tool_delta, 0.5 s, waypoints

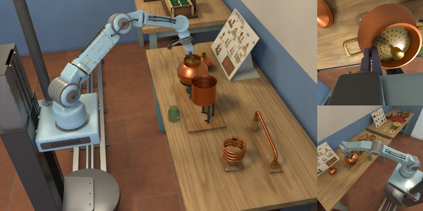R 120 972 1653, 26 97 1, 16 -3 -99, 4. Base. Camera 1176, -3 62 78, 100 6 0

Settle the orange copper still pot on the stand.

R498499503498500496496
